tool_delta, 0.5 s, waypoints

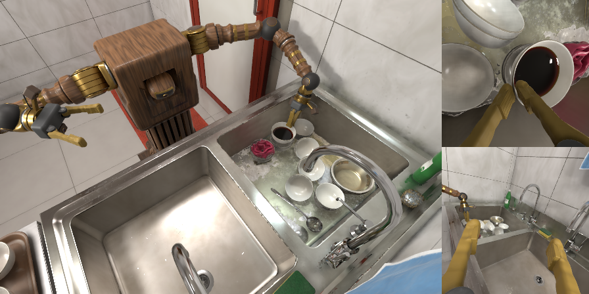R -354 444 404, 99 7 -7, -7 2 -100, 100. L 302 821 725, -24 93 -28, -66 -37 -65, 4. Camera 946, -2 81 59, 100 3 0

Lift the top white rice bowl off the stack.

R500500499 L499570414498500500496
